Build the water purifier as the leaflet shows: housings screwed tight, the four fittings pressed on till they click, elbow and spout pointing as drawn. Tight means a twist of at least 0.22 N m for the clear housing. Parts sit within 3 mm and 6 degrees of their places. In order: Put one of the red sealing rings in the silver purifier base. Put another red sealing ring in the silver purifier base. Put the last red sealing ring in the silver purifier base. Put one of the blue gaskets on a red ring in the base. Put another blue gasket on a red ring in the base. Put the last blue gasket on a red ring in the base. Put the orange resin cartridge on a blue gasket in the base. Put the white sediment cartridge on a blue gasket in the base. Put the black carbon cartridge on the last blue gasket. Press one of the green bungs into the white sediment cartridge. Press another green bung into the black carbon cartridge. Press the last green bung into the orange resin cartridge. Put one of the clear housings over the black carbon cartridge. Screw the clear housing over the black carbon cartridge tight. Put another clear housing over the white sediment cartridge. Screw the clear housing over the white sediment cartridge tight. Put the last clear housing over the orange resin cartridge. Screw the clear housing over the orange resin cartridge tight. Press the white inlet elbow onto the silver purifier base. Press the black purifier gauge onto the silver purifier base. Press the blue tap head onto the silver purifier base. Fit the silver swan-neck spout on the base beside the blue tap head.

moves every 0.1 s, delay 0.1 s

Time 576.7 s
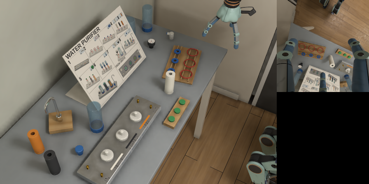C548 R589725532500600501445501417142t500418647i571541647m429541647e667644501

hold
R500497500
R500490500e500491500
R500482500e500482500
R498476501e500477500
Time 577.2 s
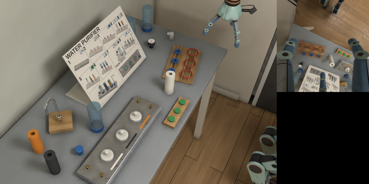C548 R589721532500600501445501417142t500418647i571541647m429541647e667643501

R499474501500500500500e500477500
R500475500e501476500
R500479500e500476500
R499480501e499476500
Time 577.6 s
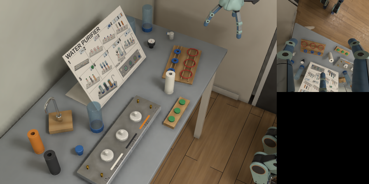C548 R588710533500600501445501417142t500418647i571541647m429541647e667633501

R499482501e499476500
R501488500e498475500
R502497499e498484500
R500502499
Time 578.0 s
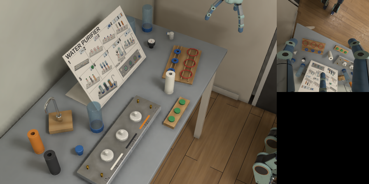C548 R588703533499600501445500417142t500418647i571541647m429541647e667622501

hold
hold
hold
R497498506t500505500i495497500m505497500
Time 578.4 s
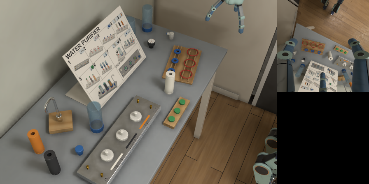C548 R589704532500600501445500417142t500418647i571541647m429541647e666621501

R495499512500499500500t500512500i490494500m510494500
R493512517500498500500t500511500i490494500m510494500
R491527522500497500500t500509499i491495499m509495499
R489536525500497500500t500506500i491495500m509495500
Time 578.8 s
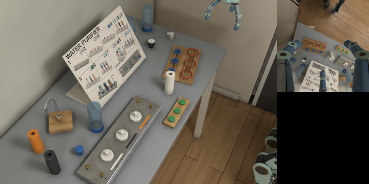C548 R586708538500600500447500415123t500430647i560535647m440535647e663622503

R489540526500496500500t500505500i490495500m510495500
R490542526500496500500t500506500i490494500m510494500
R490542525501496501500t500507500i490494500m510494500
R490542526501496501500t500508500i490494500m510494500
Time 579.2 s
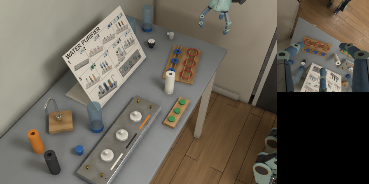C548 R582725549501600500452500412101t500437647i549528647m451528647e653629511

R490541526501495500500t500508500i490494500m510494500
R490542526500495500500t500508500i496498500m504498500
R489541525500496501500t500509500i496497500m504498500
R489542526501496501500t500509500i497498500m503498500
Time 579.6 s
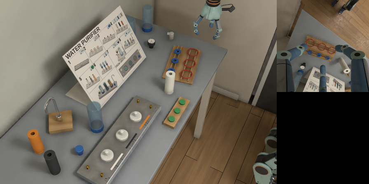C548 R577744561501600499458500409080t500447647i540523647m460523647e642639520

R489542525501496501500t500501500i499499500m501499500
R490542525501496501500t500507499i488493498m512493498
R490541525500496501500t500504500i499500500m501499500
R490542523500496500500t500509499i491495498m509495498
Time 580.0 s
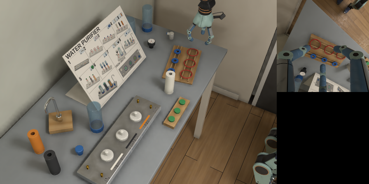C548 R572762572500600500464500407065t500455646i533519646m467519646e633652529

R492542520501496500500t500501500i504503500m496503500
R494537514501497501500
R496527508
R499515503
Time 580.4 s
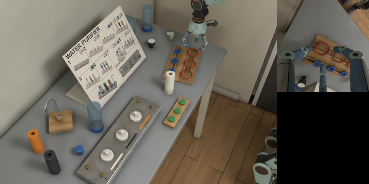C548 R569779579500600499468500405065t500458646i535520646m465520646e627667537

hold
hold
hold
R500500500500499500500
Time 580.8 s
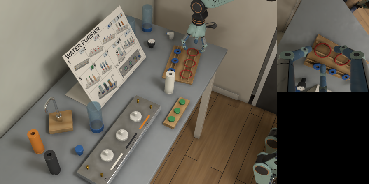C548 R569781580500600500468500405068t500458646i536521646m464521646e626669538

hold
hold
R498508500
R497516500
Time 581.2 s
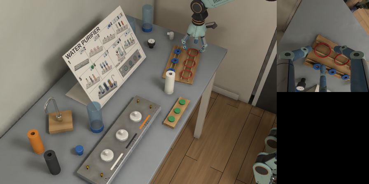C548 R569782580500600500469500405068t500458646i536521646m464521646e625670538

R498518500
R499514500
R500508500
hold
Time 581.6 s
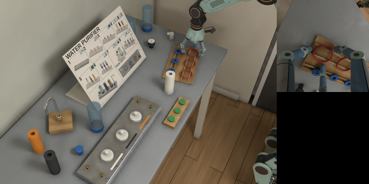C548 R568789580500600500469500405068t500458646i536521646m464521646e624674539

R500500500
hold
Rt500505501i496497501m504497501
Rt500501500i499499500m501499500
Rt500501500i499499500m501499500
R500500500500501500500t500505500i496498500m504497500
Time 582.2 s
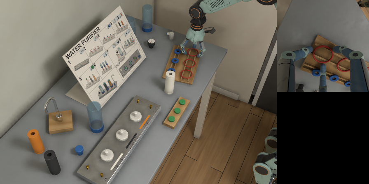C548 R568789580500600500469500405063t500460647i534520647m466520647e624675539

Rt500505500m504498500
Rt500505500i496498500m504498500
Rt500501500i499499500m501499500
hold
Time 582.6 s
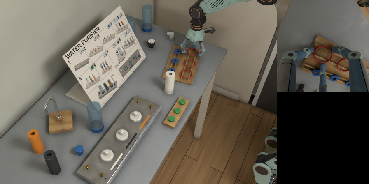C548 R568789580500600500468500405057t500464647i532518647m468518647e624675539

hold
Rm501500500
Rt500502500i498499500m502499500
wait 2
R500485500
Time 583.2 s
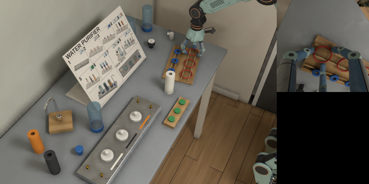C548 R568789580500600500468500405055t500465647i531518647m469518647e624675539

R500469500
R500457500
R500452500
R499457500
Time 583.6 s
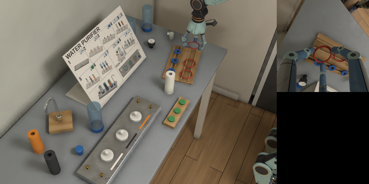C548 R568774580500600500468500405054t500465647i531517647m469518647e626667537

R499467500
R500482500
hold
hold
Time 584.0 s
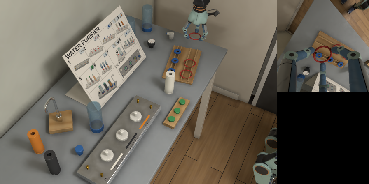C548 R568763580500600500468500405054t500465647i531517647m469518647e630660534

hold
hold
B501502500
B502506501
R499500500 B503510501
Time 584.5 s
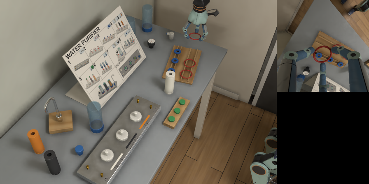C548 R568763579500600500468500405054t500465647i531517647m469518647e629660534

B505514502
B506517502
B507521503
B509524503
